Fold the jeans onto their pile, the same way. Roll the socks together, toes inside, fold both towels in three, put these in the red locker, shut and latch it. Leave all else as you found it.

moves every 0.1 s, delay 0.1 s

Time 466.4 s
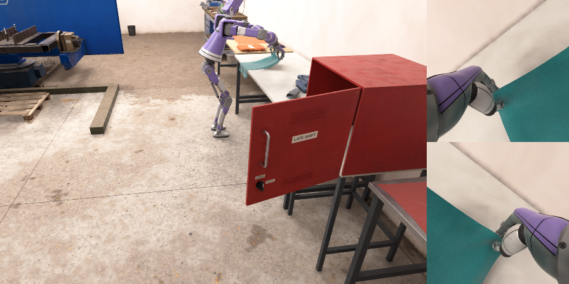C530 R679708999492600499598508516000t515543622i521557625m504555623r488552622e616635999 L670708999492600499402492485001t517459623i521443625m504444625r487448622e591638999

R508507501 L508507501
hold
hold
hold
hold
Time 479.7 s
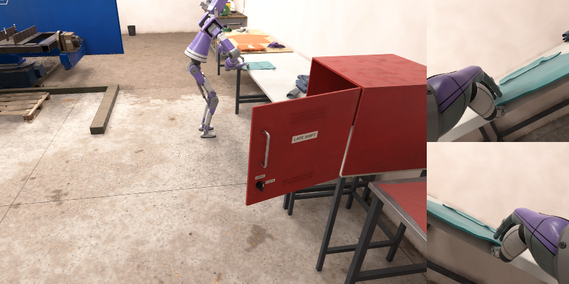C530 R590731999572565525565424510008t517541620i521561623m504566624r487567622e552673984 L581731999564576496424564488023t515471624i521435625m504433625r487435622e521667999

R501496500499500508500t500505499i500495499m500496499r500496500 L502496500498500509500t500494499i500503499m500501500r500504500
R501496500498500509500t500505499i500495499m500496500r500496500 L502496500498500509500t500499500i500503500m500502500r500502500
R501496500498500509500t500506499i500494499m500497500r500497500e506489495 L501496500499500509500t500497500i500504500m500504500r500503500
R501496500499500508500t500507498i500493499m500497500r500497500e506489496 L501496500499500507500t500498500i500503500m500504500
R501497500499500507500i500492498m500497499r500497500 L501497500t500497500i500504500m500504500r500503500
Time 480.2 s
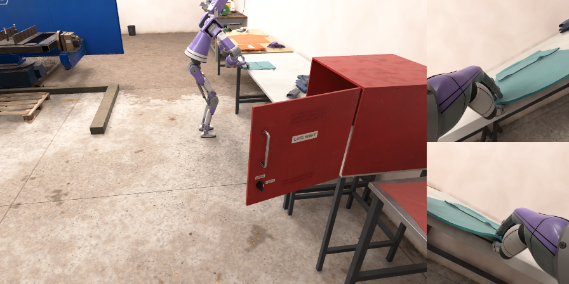C530 R590730999562575524575435512001t517544620i521560624m504560624r487561622e554667981 L582729999551586494414550486015t515468624i521439625m504436625r487439622e523661999

R501497500499500506500t501509496i500491497m500496499r500496500 L501497501500500502500t500497500m500505500
R501497500499500506500i499491497 L501498500500500502500t500497500m500505500
R500498500i499491497m500497500 Lt500493498i500504498m500502499r500504500
Rt501509497 L500499500t501485495i499509497m500503498r500505500
R500500500i500490497r500499500 Lt502481493i499511496m500504498
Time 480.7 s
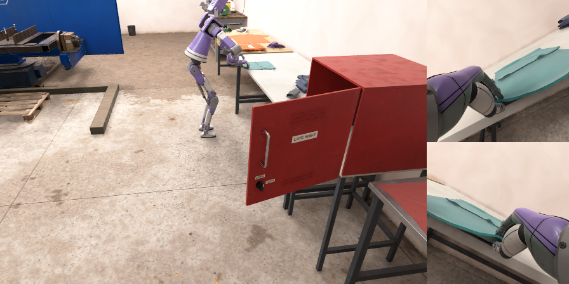C530 R590729999554581523581442513000t516544621i521559624m504557623r487556622e555665980 L582728999548587494413547486004t515462623i521444624m504442624r487444622e523660999

Rt501510496m500497499
Ri499489497r500498500 Li500511496r500501500
Rt501511496i499489496m500496499 Lt502483493i500512496m500503499r500502500
hold
Rt501512495r500499500 Lt502482493m500504499
Ri499488496m500496499r500499500
Li498513496r500501500
Li498513495
Rt502513495r500499500 Lt502481492i499513495m501504499r500501500
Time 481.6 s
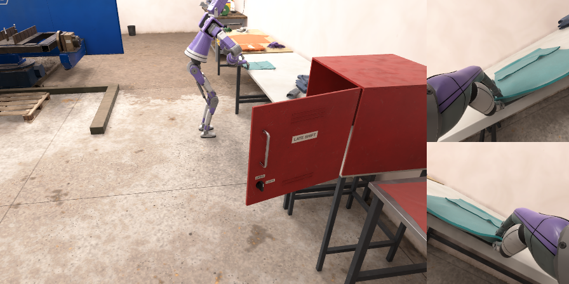C530 R590729999555581523580442513000t516544622i520558625m504556624r487553622e555665980 L582728999548587494413547486001t516461624i521445626m504446624r487449622e523660999

Rm501496498 Lt502480492i500513495r500501500
Ri500488495
Ri500487495r500499500
Rm500495498 Lm500504498r500501499
Rt501513494 Li498514495
hold
R500499500500500501500 L500499500
R501494500500500503500 L501495500500500501500t502479491
R503487500499500504500 L502489500500500502500r500501500
R505481500499500506500 L504483500500500502500
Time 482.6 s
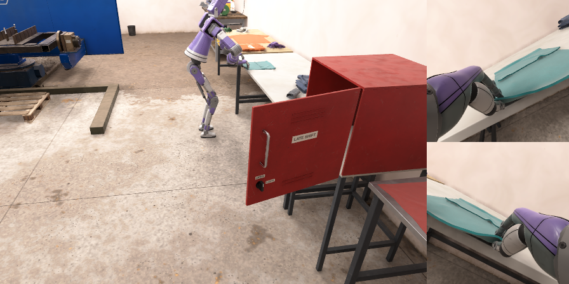C530 R591727999552582522582444513000t516544622i521558625m504556624r487552622e555663978 L582726999547588494412546486000t516461624i522446626m504447624r487450621e523659999

R507478501499500508500e506479492 L506479501499500502500
R509477501499500509500e508477493 L507479501499500503500
R509478501498500509500 L509480501500500503500
R510479501498500509500 L510481501500501505500e506482504
R511480501499500509500 L511481502499500507500
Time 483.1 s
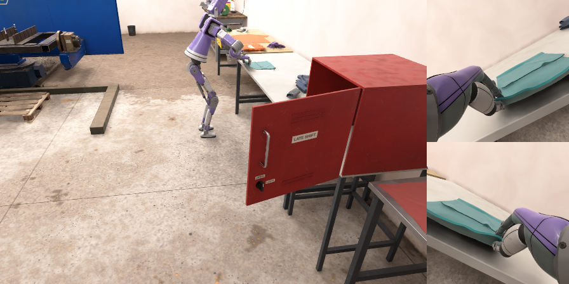C530 R594716999539590520589458514000t516544622i521558625m504556624r487552622e558652975 L586716999543590493410542486000t516461624i522446626m504447624r487451621e524651999

R513481501499500509500t501514494 L513482502499500508500
R515481501499500509500 L515482502499500509500
R516482501498500509500 L516482502499500509500
R516484501498500509500 L516483502498500509500
R515486502499500507500 L515486501499500507500
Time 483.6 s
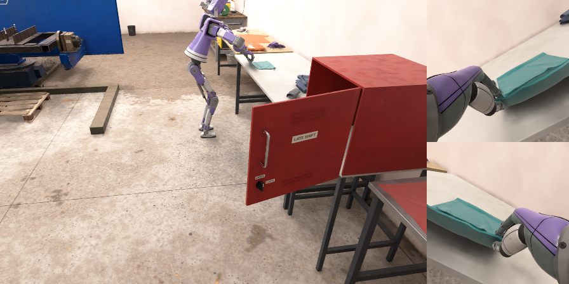C530 R601706999524595518595473515000t516544622i521558625m504556624r487552622e561641974 L593707999528595491405527485000t516462624i522446626m504447624r487451621e528641999

R511491501500500505500e505487502 L511490501499500505500
R506495500 L506495500e505491499
L502498501500500501500
hold
hold
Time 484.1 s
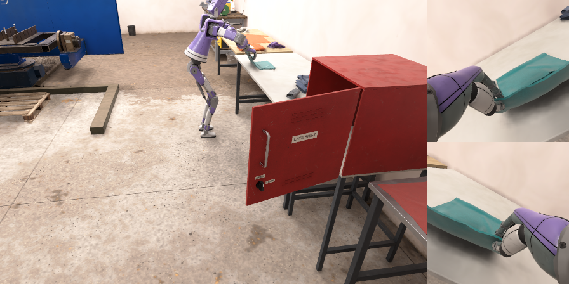C530 R605703999518597517597479515000t516544622i521558625m504555624r487552622e563638974 L596703999522597489403520485000t516462624i522446626m504447624r487451621e530637999

hold
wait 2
B502500500
B510499500
B525499500
B540498499
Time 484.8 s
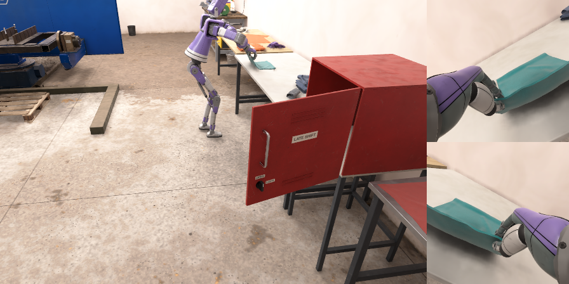C530 R608702999519597517597479515000t516544622i521558625m504555624r487552622e567638975 L600703999523597489403521485000t516462624i522446626m504447624r487451621e534637999

B552498499
B557497499
B556497500
B548498500
B536499500
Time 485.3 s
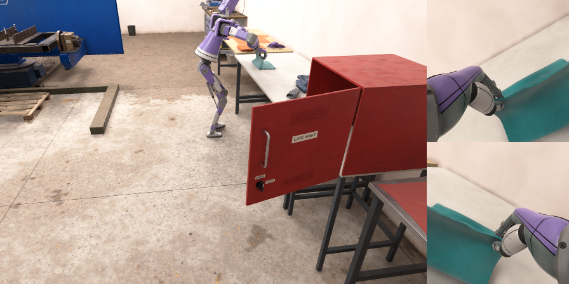C530 R637703999518597517597479515000t516544622i521558625m504555624r487552622e594638978 L629703999522597489403520485000t516462624i522446626m504447624r487451621e562637999

B520499499
hold
hold
hold
hold
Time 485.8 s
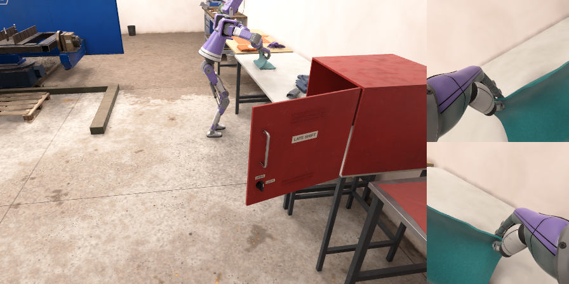C530 R641703999518597517597479515000t516544622i521558625m504555624r487552622e599638978 L633703999522597489403521485000t516462624i522446626m504447624r487451621e567637999

hold
hold
hold
hold
hold
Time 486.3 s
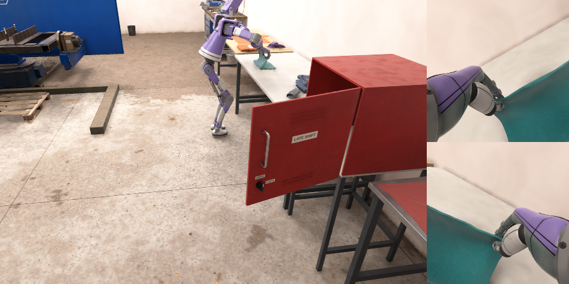C530 R641703999518597517597479515000t516544622i521558625m504555624r487552622e599638978 L633703999522597489403520485000t516462624i522446626m504447624r487451621e567637999

hold
hold
hold
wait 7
R503501500499500503500 L504501501500500503500
R507503501499500506500 L507503501499500506500
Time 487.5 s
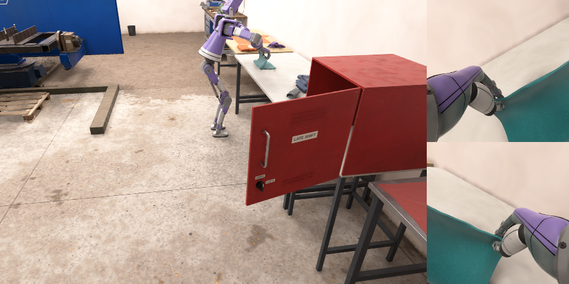C530 R642703999517597517597481515000t516544622i521558625m504555624r487552622e599637978 L634703999521597489403519485000t516462624i522446626m504447624r487451621e567637999

R511504501499500509500 L511504501498500509500
R512505501498500512500 L513505501498500511500
R513505502498500512500 L514505502499500512500
R512506502498500512500 L513506502499500513500m500504499
R512506502498499512500 L512506502498500513500
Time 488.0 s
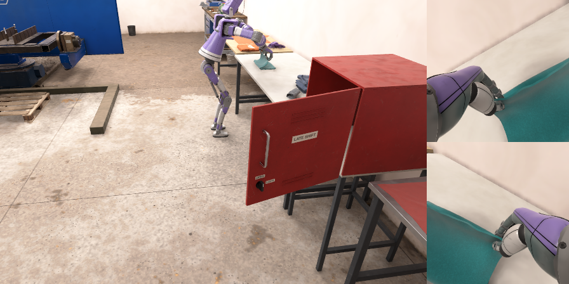C530 R647706999497599514599501515000t516544622i521558625m504555624r487552622e604634983 L640706999500599487401498485000t516462624i522446626m504447624r487451621e573633999

R511507501498499512500 L511507501498500512500t502478491
R511507501498500512500e510492515 L511508501498499512500e514494488
R510508501498500512500 L511508502498499512500i498513494e515495487
R511508501498500512500 L511508502498500512500e514497487
R509510501498500512500 L509509501499500512500
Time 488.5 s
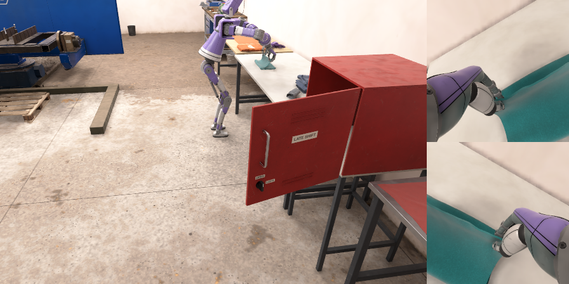C530 R652711999474596510596524515000t516544622i521557625m504555624r487552622e609631991 L644711999478596482404475485000t515462624i521446625m504448624r487451621e581631999

R509508501498500512500 L509508501499500511500
R508510501498500512500 L509510501498500512500
R509511501498500512500 L509511502498500512500
R509511501497500512500 L509511501498500512500
R508512501497500512500 L507512501498500512500
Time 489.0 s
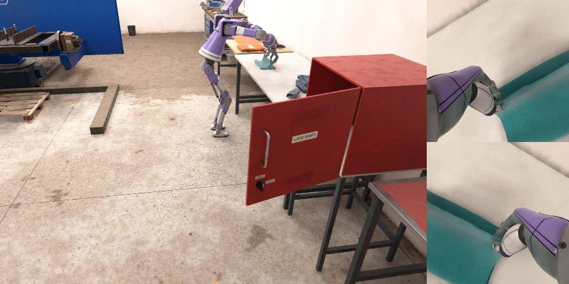C530 R656716999453588507588546514000t516543622i521557625m504555624r487552622e613635999 L649716999458588479412454486000t515462624i521446625m504448624r487451621e588635999

R507512500498500511500 L507512501499500511500
R505510500499500509500 L505510501499500509500
R503506500499500506500 L503507500499500507500
R501504501499500503500 L502504500
hold
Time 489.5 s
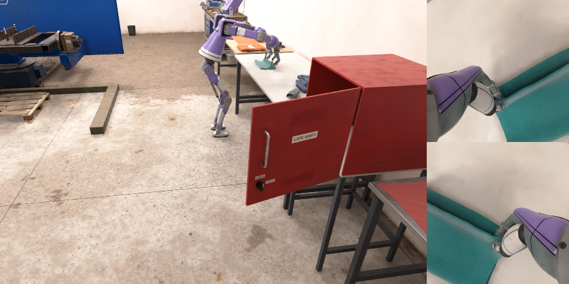C530 R658720999441580504580559513000t516543622i521557625m504555624r487552622e615640999 L650720999445580477420441487000t515462624i521446625m504448624r487451621e593640999

R500500500
hold
hold
R501499500t501510496i499491497m500498499r500501500 L501499501t502483494i500509497m500501499r500498501
R502499500500500499500t500499500i499498499m500502500r500505500 L501499501500500499500t501493498i500502499m500498501r500494501
R503499500t499491502i500502500m500505501r500508500 L502498501t500503500i500495500m500493501r500489500
